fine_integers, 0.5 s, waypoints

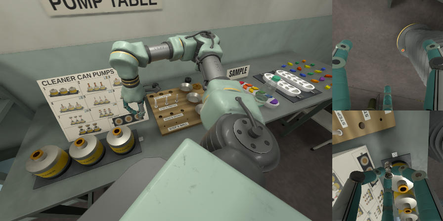R 396 -257 166, 0 0 -100, -27 96 0, 15, tips 0 -14 146, 15 8 146, -13 8 147. L 302 383 188, 0 0 -100, 33 -95 0, 142, tips 0 82 147, 71 -41 147, -71 -41 147. Base. Head -50 48. Camera 75 -60 568, 43 -52 -74, -77 -64 0
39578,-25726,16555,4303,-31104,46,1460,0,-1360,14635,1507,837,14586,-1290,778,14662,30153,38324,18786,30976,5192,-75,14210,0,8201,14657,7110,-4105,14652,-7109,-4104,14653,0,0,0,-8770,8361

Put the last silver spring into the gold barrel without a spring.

42672,-14682,18010,4305,-31070,-55,3,0,-740,14339,787,429,14220,-484,268,14254,30148,38426,18768,30969,5189,-70,14210,0,8202,14656,7110,-4105,14652,-7109,-4104,14653,4,5,2,-8768,8361
